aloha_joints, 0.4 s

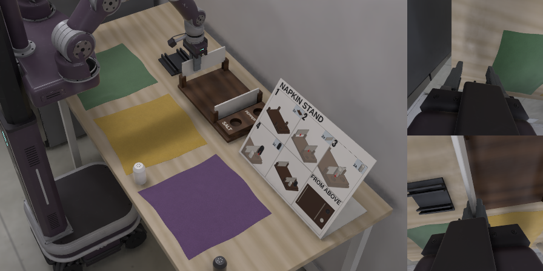R joints -6 46 31 70 -1 33 7, 514 -141 89, 1 -1 -100, 0 -100 1, 10. L joints 30 17 36 117 -1 10 -29, 300 327 144, 0 0 -100, 0 -100 0, 56. Torso joints 785. Base. Camera -323 -1549 1404, 37 59 -72, 85 -53 0
[0.521, 0.294, 0.628, 2.041, -0.021, 0.180, -0.500, 0.60, -0.108, 0.803, 0.537, 1.224, -0.018, 0.570, 0.121, 0.10, 0.785, 0.000, 0.000, 0.000]

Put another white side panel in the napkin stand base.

[0.521, 0.293, 0.628, 2.041, -0.020, 0.180, -0.500, 0.60, -0.110, 0.894, 0.535, 1.167, -0.023, 0.552, 0.135, 0.00, 0.785, 0.000, 0.000, 0.000]
